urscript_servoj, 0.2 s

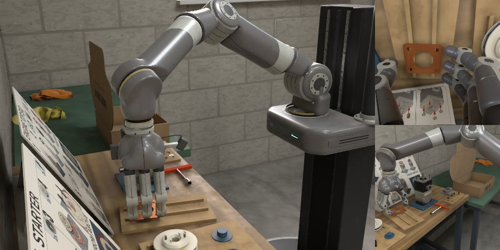R joints 4 55 47 69 -62 84 -61, 692 255 898, 0 2 -100, 19 98 2, 85, tips 0 -88 176, 30 21 178, 0 20 178, -30 20 178. Torso joints 680. Base. Camera 898 1036 1364, -35 -88 -33, -92 38 -2
servoj([0.0638, 0.9528, 0.8240, 1.2082, -1.0877, 1.4670, -1.0700])
rq_move(113)
set_thumb([0.000, -0.088, 0.176])
set_index([0.030, 0.021, 0.178])
set_middle([0.000, 0.020, 0.178])
set_ring([-0.030, 0.020, 0.178])
set_torso([0.680])
set_base([0.000, 0.000, 0.0000])

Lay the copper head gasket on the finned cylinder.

servoj([0.0654, 0.9628, 0.8205, 1.2227, -1.0864, 1.4395, -1.0523])
set_middle([0.000, 0.021, 0.177])
